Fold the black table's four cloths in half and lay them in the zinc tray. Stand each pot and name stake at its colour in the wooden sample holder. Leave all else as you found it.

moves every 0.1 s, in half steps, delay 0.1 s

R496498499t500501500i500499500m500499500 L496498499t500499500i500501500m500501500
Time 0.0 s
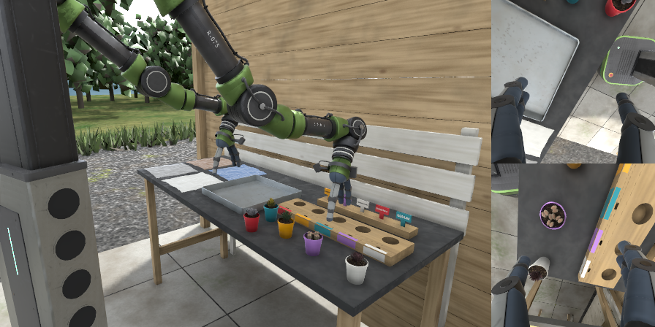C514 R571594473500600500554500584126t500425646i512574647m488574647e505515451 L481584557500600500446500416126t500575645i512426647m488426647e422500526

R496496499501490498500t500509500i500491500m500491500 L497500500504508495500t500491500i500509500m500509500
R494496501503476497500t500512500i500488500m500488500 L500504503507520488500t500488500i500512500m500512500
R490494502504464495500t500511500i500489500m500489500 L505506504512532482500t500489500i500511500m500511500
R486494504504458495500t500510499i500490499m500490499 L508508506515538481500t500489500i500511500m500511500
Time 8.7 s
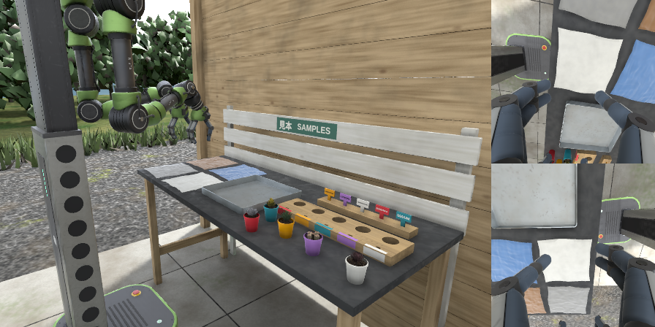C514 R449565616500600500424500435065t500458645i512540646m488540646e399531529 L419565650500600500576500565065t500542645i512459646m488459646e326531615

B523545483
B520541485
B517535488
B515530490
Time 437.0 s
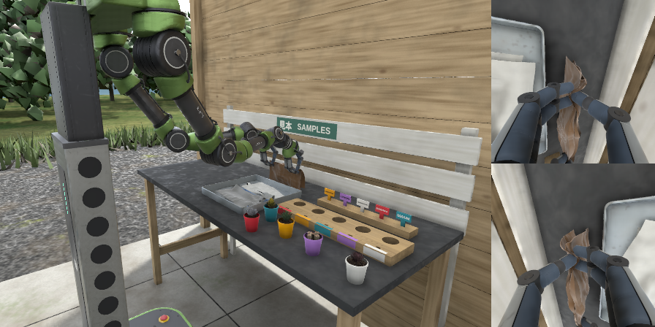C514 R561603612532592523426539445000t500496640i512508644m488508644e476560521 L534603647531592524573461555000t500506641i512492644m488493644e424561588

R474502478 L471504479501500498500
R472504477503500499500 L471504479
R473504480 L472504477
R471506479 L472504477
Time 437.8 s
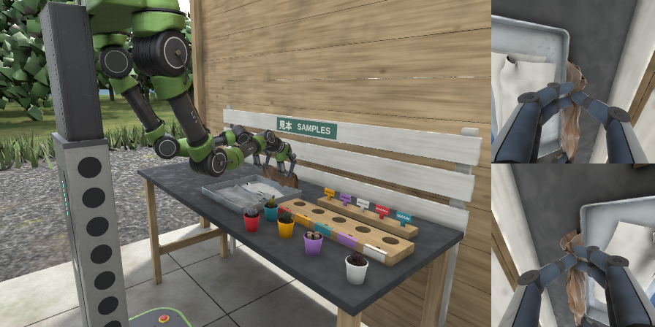C514 R552605605533591524427541445000t500496640i512508644m488508644e469566513 L525605640532591525573459555000t500506641i512492644m488493644e414567583

R471512479503500497500 L473510480501500496500
R473512480503500497500 L471512479501500496500
R473512480 L473510480503500497500
R474512478501500496500 L474510478503500497500
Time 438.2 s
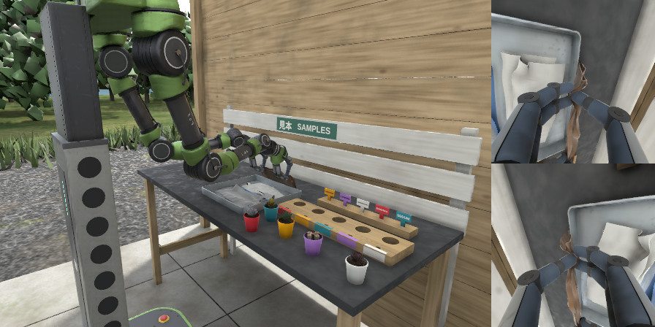C514 R547607602535590526428543446000t500496640i512508644m488508644e464569508 L521607637534590526572457555000t500506641i512492644m488493644e409570580

R474510478501500496500 L474510478503500497500
R472510477503500497500 L472510477
R471508479503500497500 L471510479501500496500
R471510479503500497500 L473508480503500497500
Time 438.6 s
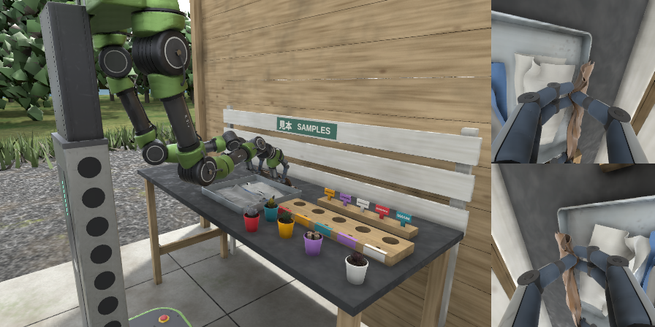C514 R543609598536589527429545447000t500496640i512508644m488508644e460571503 L516609633536589527571455554000t500506641i512492644m488493644e403572577

R473508480 L473510480503500497500
R475510481501500496500 L475510481503500497500
R478514484504500495500 L478514484503500497500
R483520488504500495500 L482520485504500495500
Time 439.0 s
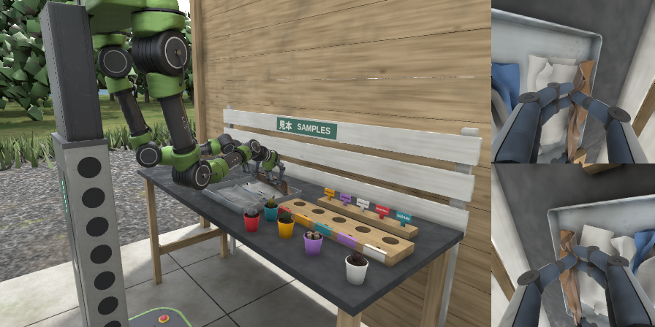C514 R539611595538588528429547447000t500496640i512508644m488508644e457573499 L512611630537588529570453553000t500506641i512492644m488493644e397574575

R485524488504500495500 L485524488504500495500
R486526491504500495500 L487524489504500495500
R486522491504500495500 L488522492502500494500
R486520491 L487520489
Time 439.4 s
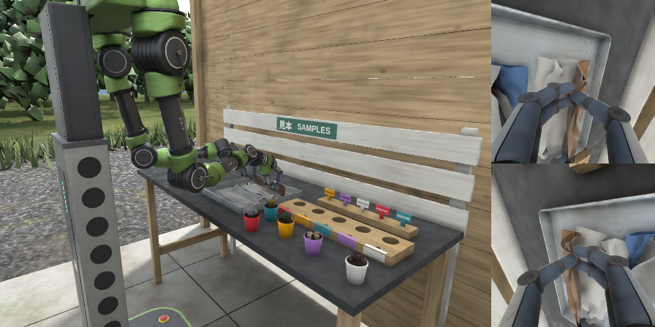C514 R536615593540586530431550448000t500496640i512508644m488508644e454574495 L509615628540587530569450552000t500506641i512492644m488493644e393574573

R485516488 L485518488501500496500
R484514486501500498500 L481514487
R484512486 L483510488
R484510486 L483508488
